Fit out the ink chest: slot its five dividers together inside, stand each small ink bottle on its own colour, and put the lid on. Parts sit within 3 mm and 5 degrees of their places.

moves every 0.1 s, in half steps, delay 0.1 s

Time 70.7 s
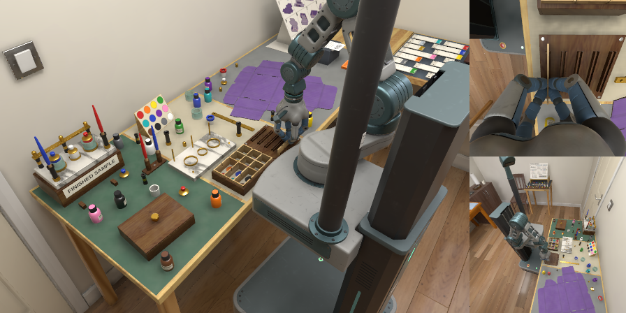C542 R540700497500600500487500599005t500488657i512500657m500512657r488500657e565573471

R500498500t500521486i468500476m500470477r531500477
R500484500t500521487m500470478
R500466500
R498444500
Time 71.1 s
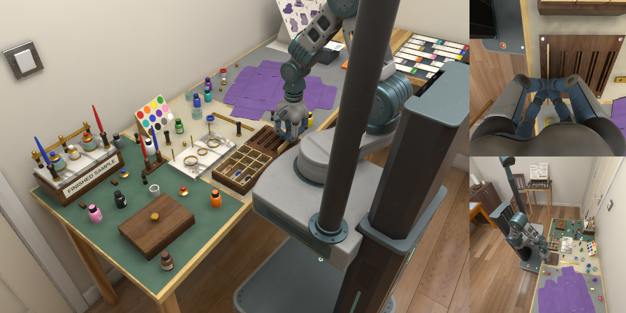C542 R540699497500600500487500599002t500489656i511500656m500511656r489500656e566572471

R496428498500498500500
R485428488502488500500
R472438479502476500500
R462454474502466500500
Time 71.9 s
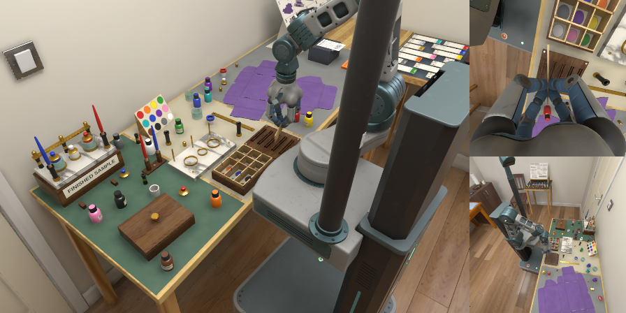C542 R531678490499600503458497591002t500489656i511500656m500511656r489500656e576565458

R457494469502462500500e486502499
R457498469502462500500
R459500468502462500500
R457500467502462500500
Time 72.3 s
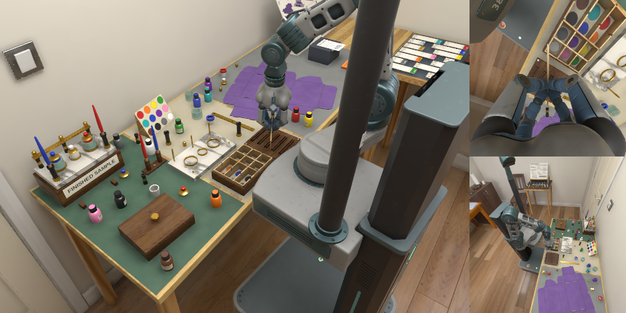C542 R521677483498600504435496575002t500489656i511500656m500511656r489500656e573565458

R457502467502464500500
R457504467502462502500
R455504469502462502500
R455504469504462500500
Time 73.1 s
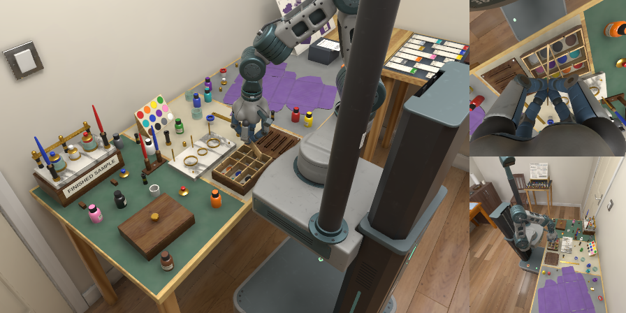C542 R503678469495600506404493528002t500489656i511500656m500511656r489500656e560566462

R457512469502462502500i468499476r531499477
R461518470502462500500i468499476r531499477
R463524472502466500500i468498476r531498477
R470532479502476500500i468498476r531498478
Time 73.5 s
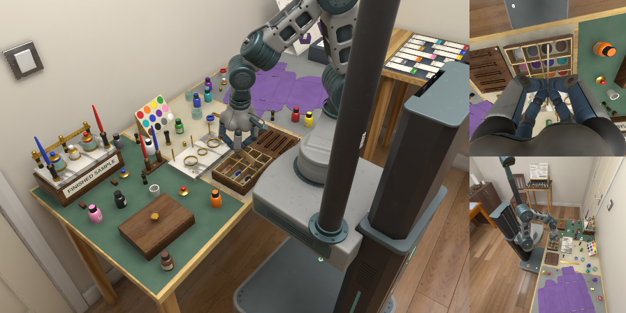C542 R493681463493600506400493500002t500489656i511500656m500511656r489500656e551567463

R481534486502486502500i468498476r531498478
R493528493i468498476r531498478
R498518498i468498475r531498477
R500510500500500500500i468498475r531498477
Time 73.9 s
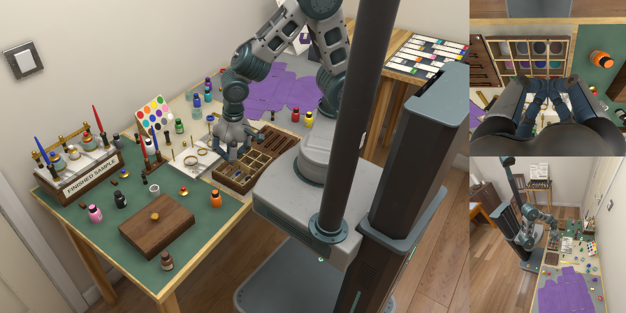C542 R489688459492599507401492488002t500489656i511500656m500511656r489500656e542569462

R500506500i468498476r531498478
Ri468498476r531498477
Ri468498476r531498478
Ri468498476r531498478
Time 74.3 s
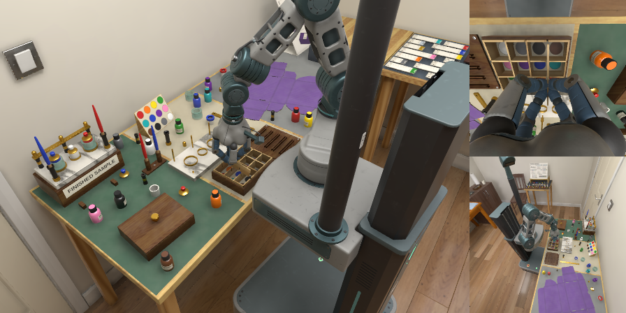C542 R489689459492599507401492488002t500489656i511500656m500511656r489500656e541570462

Ri468498476r531498478
Ri468498476r531498478
Ri468498475r531498477
Ri468498475r531498477
R502502500502500500500i468498476r531498478
R504504500504500500500t500520488i468498476r531498478
R502510500i468498475r531498477
R500514500i468498475r531498477
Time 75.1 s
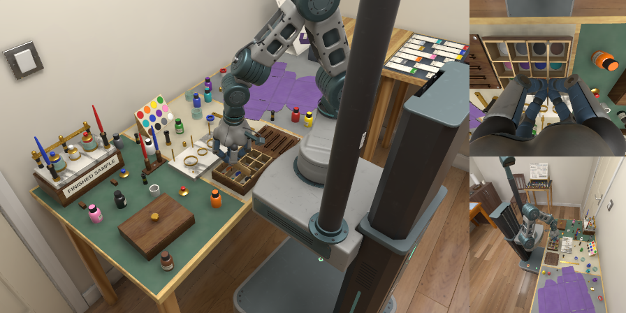C542 R489690459491599508401492488002t500489656i511500656m500511656r489500656e541570461

R500516500i468498475r531497477
R500518500i468497475r531497477
R502516500i468497475r531497477
R502514500i468497475r531497477
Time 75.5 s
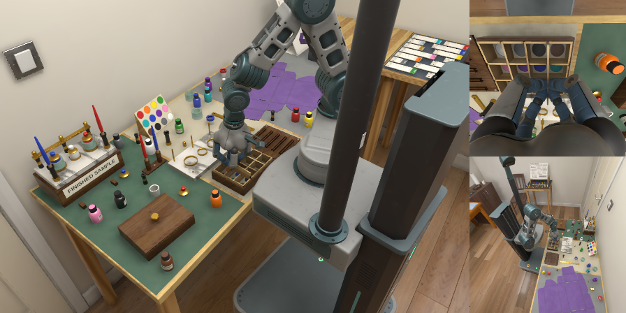C542 R489693459491599508401492488002t500489656i511500656m500511656r489500656e538571461

R504512498i468497475r531497477
R504510498i468497475r531497477
R504508498i468497475r531497477
R504506498498500498500i468497475r531497477
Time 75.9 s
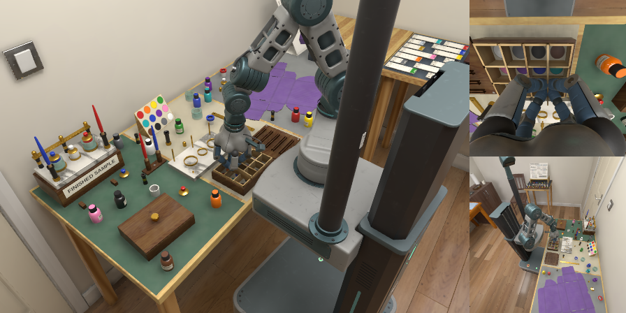C542 R489695459491599508401492488002t500489656i511500656m500511656r489500656e536572460

R502506498495500493500i468497475r531497477
R500508500493500491500i468497475r531497477
R498508504493500491500i468497475r531497477
R498506504493500491500i468497475r531497477
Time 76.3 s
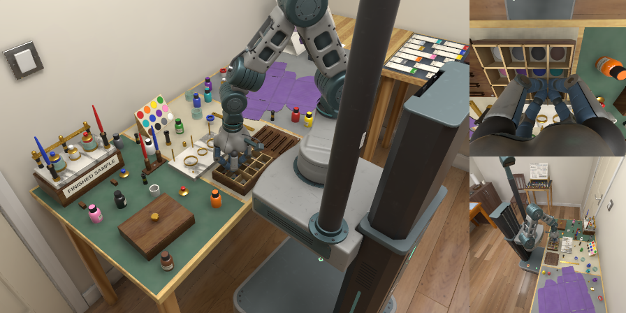C542 R490697459496600505401496488002t500489656i511500656m500511656r489500656e534573461

R498504502495500493500i468497475r531497477
R498502502i468497475r531497477
Ri468497475r531497477
Ri468497475r531497477
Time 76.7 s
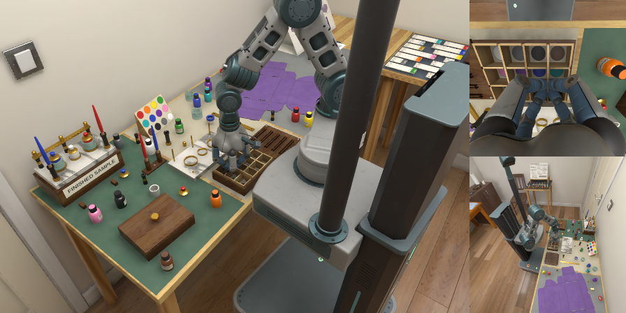C542 R489697459499600502401500488002t500489656i511500656m500511656r489500656e531574463

Ri468497475m501471479r531497477
Ri468497475m501471479r531497477
Rt500515491i474497483m501477485r524497484
Rt500505497i491499495m500492495r509499495
R502500500t500499500i501500500m500501500r499500500
Rt500497500i503500500m500503500r497500500
Rt500495500i505500500m500504500r495500500
Rt500494500i505500500m500505500r494500500
Rt500494501i506500500m500506500r494500500
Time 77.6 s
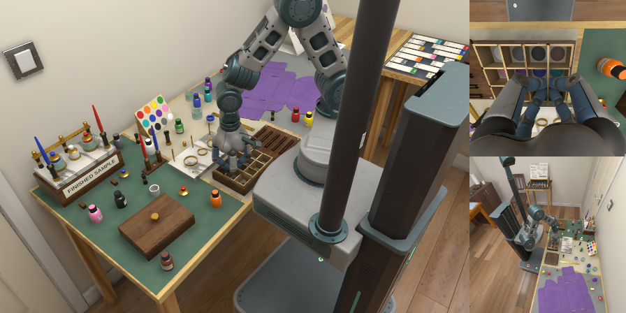C542 R490697459499600502401500488010t500486656i515500657m500515657r486500657e532573463

Rt500497501i503500500r497500500
Rm500502501r499500501
R500498500m500501500r499500500
R500492500t500503499i495500498m500495498r504500498
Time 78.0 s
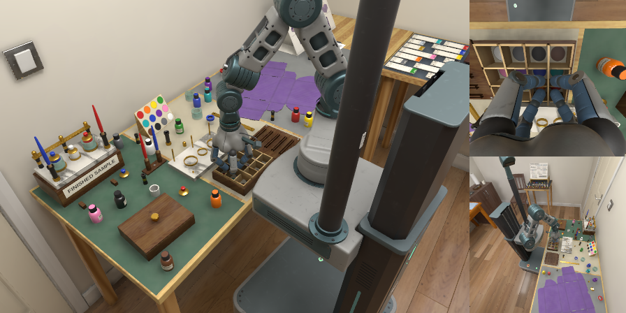C542 R490697459499600502401500488021t500480657i520500657m500520657r480500657e532573463

R500486498t500499500i501500500m500500501r500500501
R500480498t500502499i497500499m500496499r504500499
R502478500t500505498i493500497m500493497r508500497
R512484501t500507497i490500496m500490495r510500495
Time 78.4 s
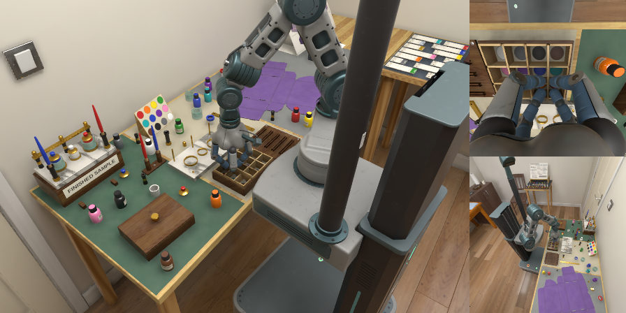C542 R490694459499600502401499488016t500482657i517500656m500517657r483500657e534572463

R524492500498500500500t500498502i503500502m500503502r496500502
R526500499496500500500t500495502r493500503
R522504500m500506503
R512508501498500498500
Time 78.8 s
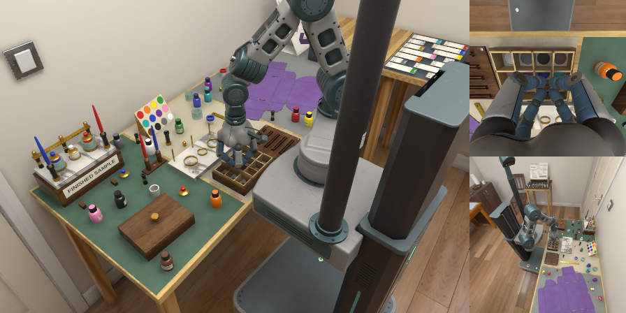C542 R494693459499600500401499488016t500482657i517500657m500517657r483500657e538571464

R504512500
R500516500
R500516500
R500514500i502500500
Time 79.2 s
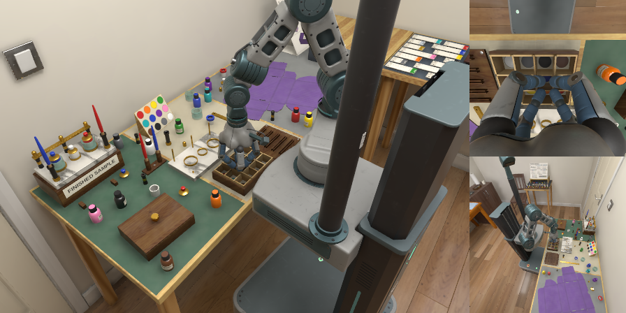C542 R495695459500600499401500488018t500481657i518500657m500518657r481500657e537571464

R500512500i502500501
R500510500i503500501
Rm500502501
R502506500m500503501
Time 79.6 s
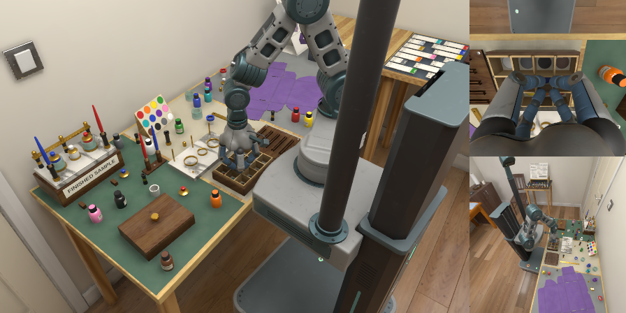C542 R495696459500600499401500488017t500481657i518500657m500518657r481500657e536572464

hold
Rt500500501i503500502
Ri504500502m500503502
R500504500
R500490500m500503502
R500472504
R494452519502500500500i500500501m500501500
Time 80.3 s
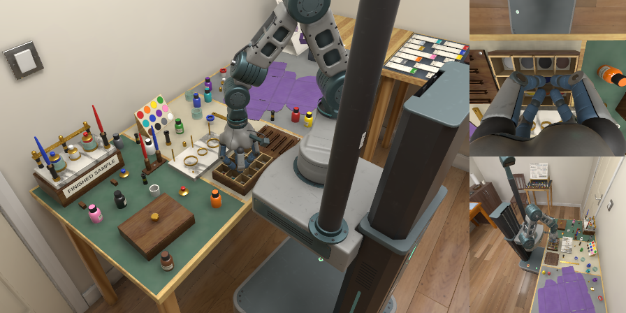C542 R495695459500600499401500488020t500481658i521500658m500520658r481500657e536571464

R490444539t500494500i504500499m500504499r494500500
R483452569504500502500m500504499
R479464592506500503500r495500500
R475478604506500503500
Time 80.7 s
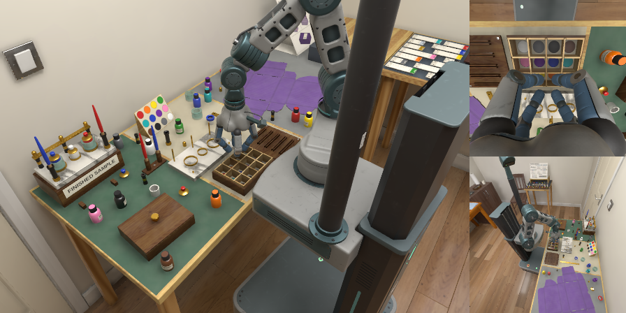C542 R493684470499600501401499488028t500476658i524500658m500524658r477500657e544568467

R475488608506500503500m500501500e493512525
R475494610508500503500
R475496608508500505500
R471498608508500505500
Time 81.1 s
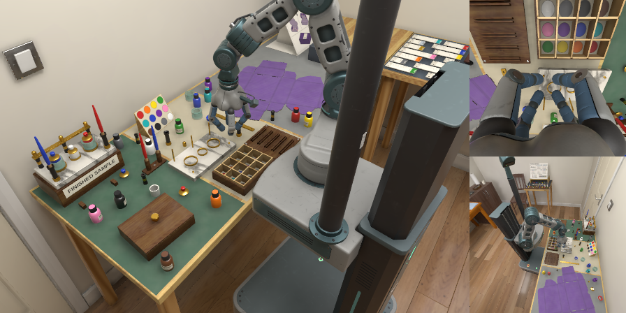C542 R487682493497600505401498487030t500475658i525500657m500525658r475500657e543570473

R473500608508500503500
R475498608508500503500
R475498608508500505500
R473498608508500505500
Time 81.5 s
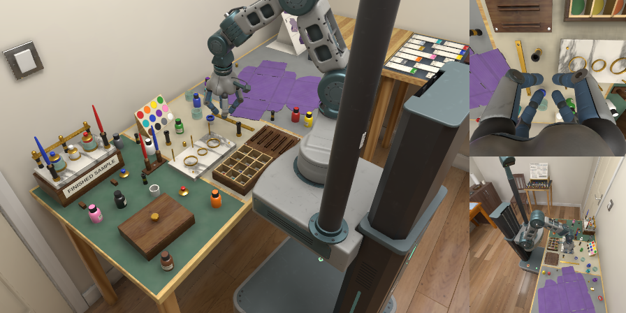C542 R482681517495599510401496487030t500475658i525500657m500525658r475500657e537574481

R473498610508502505500
R473498610508500505500
R475498608508500505500e475536550
R473498608508500503500e475542548
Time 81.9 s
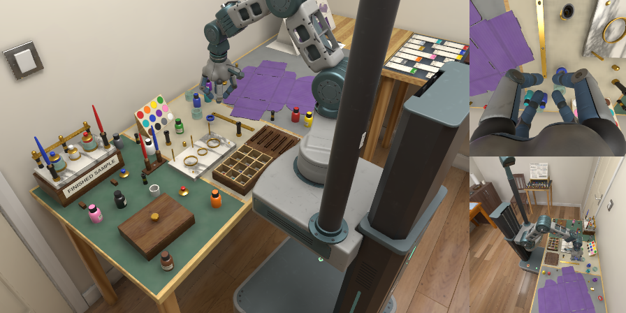C542 R476681541492599514401494487030t500475658i525500657m500525658r475500657e531579492

R475498608510500503500e471538547
R473498608510500505500e469540551
R471496608508502505500
R473498610508502505500
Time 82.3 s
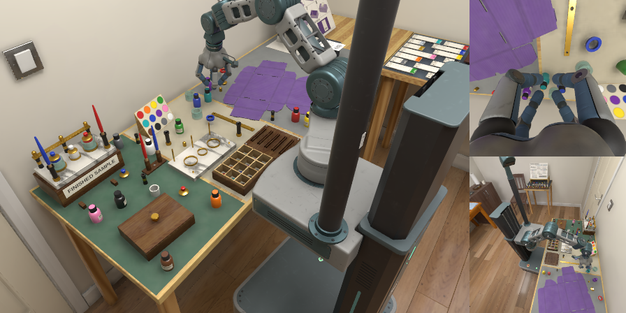C542 R471680564490598519401492487030t500475658i525500657m500525658r475500657e525588503

R473502608508500505500
R474510600508500505500
R477518588508500503500
R482528560
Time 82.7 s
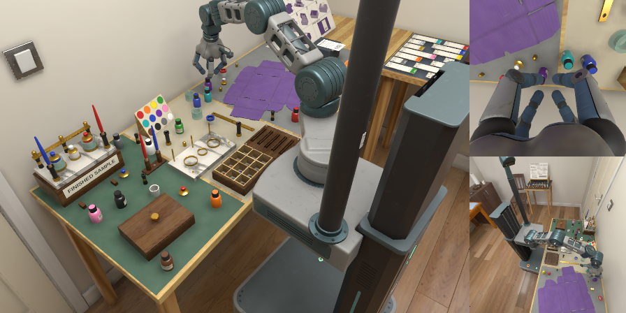C542 R466681587487597523401490487030t500475658i525500657m500525658r475500657e517600515

R486534535
R493528513502500502500
R498518504
R500510500
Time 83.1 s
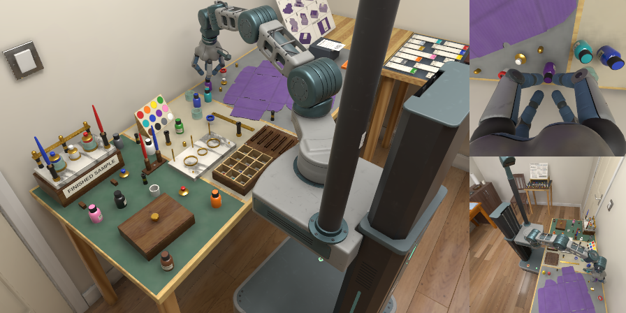C542 R463687594487596524401490486030t500475658i525500657m500525658r475500657e512609520

R498506500
R498504500
hold
hold
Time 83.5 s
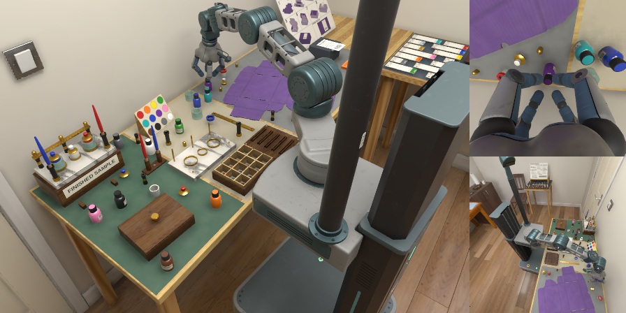C542 R463689594487596524401490486030t500475658i525500657m500525658r475500657e512610520

R500510500
R498522502
R496528504
R495526506502500500500t500506500i495500500m500495500r504500500
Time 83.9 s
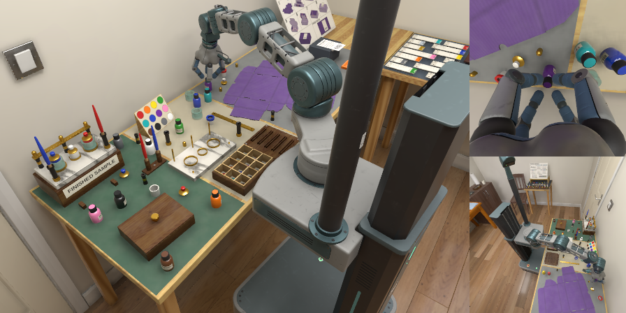C542 R463692594487596524401490487030t500475658i525500657m500525658r475500657e512611520

R497522506
R498516504t500506500i495500500m500495500r504500500
R498510502t500506500i495500500m500494500r504500500
Rt500506500i495500500m500494500r505500500
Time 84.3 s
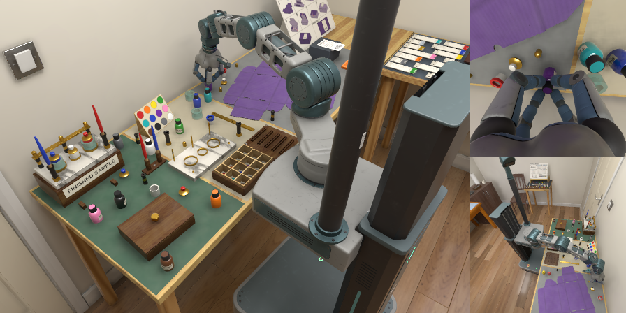C542 R462696595487596525401490486019t500482658i520500657m500520658r479500657e511614521

Rt500502499i499500500m500498499r501500500
R500502502t500507495i491500495m500490494r509500495
Rt500513492i483500490m500481489r517500490
Rt500516491i478500487m500476486r522500487
